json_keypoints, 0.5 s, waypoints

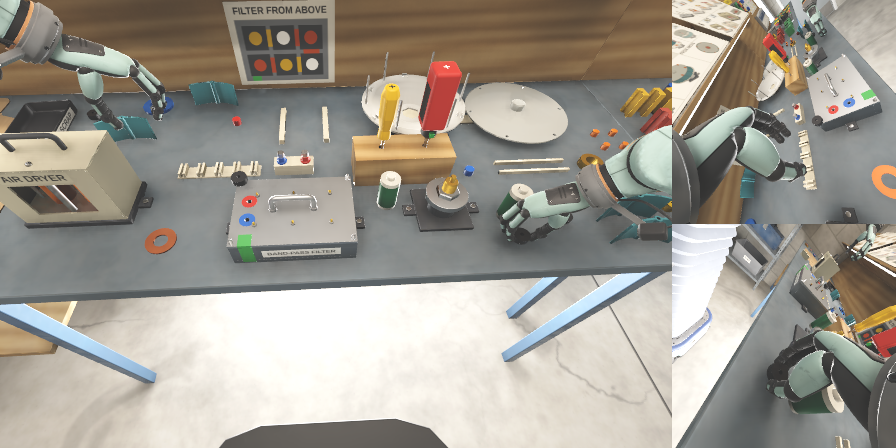R 447 -340 882, 0 -1 -100, 23 97 -1, 21, tips 13 23 104, 20 56 105, 6 56 105. L 563 260 1053, -1 0 -100, -45 89 1, 40, tips 13 -13 105, 20 -66 105, 5 -66 105. Base. Head -3 46. Camera 144 -5 1348, 59 -3 -81, -5 -100 1
{"right": {"points": [446.6, -339.5, 1002.5, 441.9, -360.2, 882.6, 451.5, -320.5, 882.3], "thumb": [12.8, 22.9, 104.1], "index": [19.9, 56.4, 105.4], "middle": [5.7, 56.3, 105.1]}, "left": {"points": [563.1, 259.7, 1173.3, 549.1, 287.2, 1053.5, 575.9, 233.4, 1053.1], "thumb": [13.2, -13.0, 104.7], "index": [19.6, -65.7, 105.1], "middle": [5.2, -65.8, 105.2]}, "base": [0.0, 0.0, 0.000], "head": [-0.048, 0.801]}

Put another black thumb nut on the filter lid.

{"right": {"points": [443.8, -234.6, 1045.8, 441.7, -247.7, 925.9, 445.9, -221.9, 925.8], "thumb": [13.6, 30.2, 102.3], "index": [19.1, 51.2, 103.7], "middle": [5.7, 53.3, 104.1]}, "left": {"points": [562.9, 260.3, 1173.1, 548.8, 287.9, 1053.3, 575.8, 233.7, 1052.9], "thumb": [13.4, -12.9, 104.6], "index": [19.6, -65.9, 105.1], "middle": [4.6, -66.7, 105.1]}, "head": [-0.047, 0.801]}
